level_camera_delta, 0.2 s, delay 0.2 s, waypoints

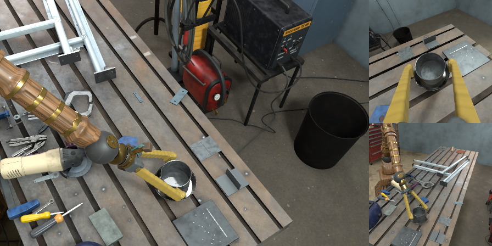R 71 1165 669, 70 70 14, 20 0 -98, 130. Camera 1247, 7 79 61, 100 -9 0

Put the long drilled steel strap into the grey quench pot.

R500431530499492495500
